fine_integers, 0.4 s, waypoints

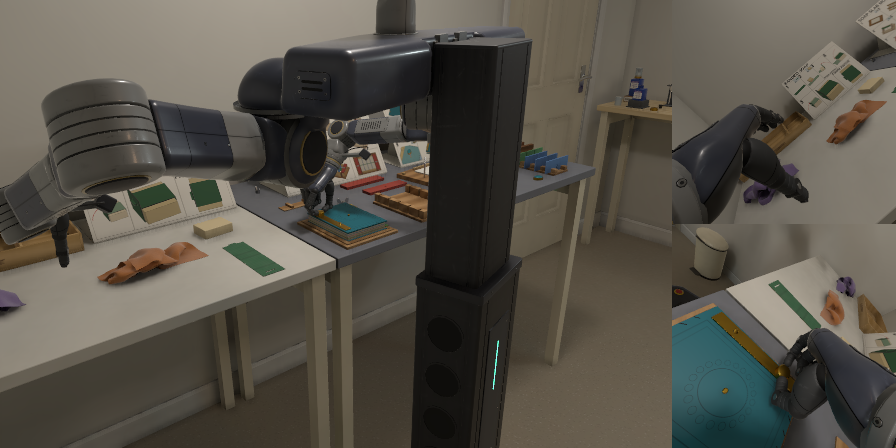R 463 -318 39, 0 5 -100, 6 100 5, 8, tips 18 31 106, 18 63 108, 7 44 64, -9 41 57, -21 40 52. L 472 362 224, 47 -28 -84, -72 43 -55, 96, tips 15 12 123, 21 -106 124, 4 -106 125, -13 -107 122, -28 -104 102. Base. Camera -441 761 583, 57 -73 -38, -79 -61 -2
46336,-31818,3949,-920,-31381,-816,751,1751,3067,10613,1778,6256,10766,670,4380,6350,-946,4054,5718,-2129,4006,5156,47194,36183,22362,-13595,24121,-7184,9600,1496,1202,12307,2109,-10568,12423,399,-10622,12529,-1253,-10687,12156,-2814,-10439,10221,0,0,0

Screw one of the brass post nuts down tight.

46406,-32015,3908,-12286,-29137,-714,0,1762,3497,10369,1891,5541,10443,669,4483,6288,-1009,4312,5566,-2125,4102,5081,47219,36174,22326,-13598,24121,-7177,9600,1505,1199,12309,2110,-10568,12423,399,-10622,12529,-1255,-10687,12156,-2816,-10439,10221,7,7,1
